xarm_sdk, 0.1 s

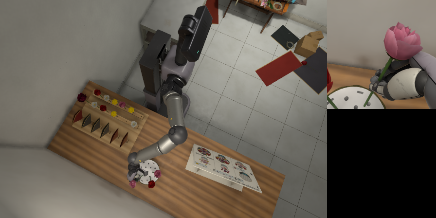R 115 -679 222, 50 -6 -86, -39 -90 -17, 0, tips 13 37 104, 17 45 105, 4 45 105, -11 40 102. Base. Camera 176 -488 1427, -10 21 -97, 90 44 1
arm.set_servo_cartesian([115.1, -679.2, 222.3, -169.0, -28.6, -28.7])
arm.set_gripper_position(0)
arm.move_thumb(13.0, 36.7, 104.2)
arm.move_index(17.4, 45.1, 104.9)
arm.move_middle(3.5, 44.9, 104.9)
arm.move_ring(-10.8, 39.7, 102.1)
base.move(0.0, 0.0, 0.0)

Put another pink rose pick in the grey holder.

arm.set_servo_cartesian([132.7, -689.1, 198.1, -168.3, -29.5, -27.2])
arm.move_thumb(13.0, 43.2, 101.2)
arm.move_index(16.9, 41.5, 103.3)
arm.move_middle(3.8, 41.9, 103.7)
